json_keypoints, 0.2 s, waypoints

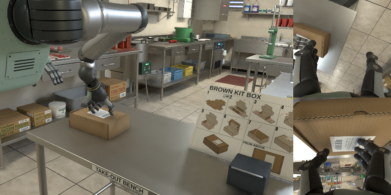R 567 30 105, 50 4 -86, -1 100 4, 67, tips 0 -44 145, 23 47 146, 0 41 147, -23 41 147. L 474 311 216, 4 -21 -98, -17 96 -21, 126, tips 0 76 145, 23 -74 147, 0 -74 147, -23 -74 147. Base. Camera -370 -724 546, 83 46 -30, 50 -87 5
{"right": {"points": [507.2, 25.0, 209.0, 568.0, -13.7, 103.7, 566.9, 72.8, 106.9], "thumb": [0.0, -43.6, 145.1], "index": [23.0, 47.2, 146.3], "middle": [0.0, 40.6, 146.8], "ring": [-23.0, 40.5, 146.5]}, "left": {"points": [469.0, 335.7, 333.1, 461.4, 381.3, 200.5, 485.7, 240.5, 231.2], "thumb": [0.0, 76.0, 144.8], "index": [23.0, -74.0, 146.7], "middle": [0.0, -74.0, 146.7], "ring": [-23.0, -74.2, 146.7]}, "base": [0.0, 0.0, 0.000]}

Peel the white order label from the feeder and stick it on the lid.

{"right": {"points": [507.1, 27.3, 203.4, 567.2, -12.5, 98.3, 566.5, 74.0, 100.6], "thumb": [0.0, -43.4, 145.0], "index": [23.0, 50.2, 147.5], "middle": [0.0, 41.6, 146.8], "ring": [-23.0, 41.5, 146.5]}, "left": {"points": [469.8, 336.3, 332.8, 462.1, 382.0, 200.2, 486.4, 241.2, 230.7], "thumb": [0.0, 75.1, 145.6], "middle": [0.0, -73.9, 146.8]}, "base": [0.1, 0.0, 0.000]}
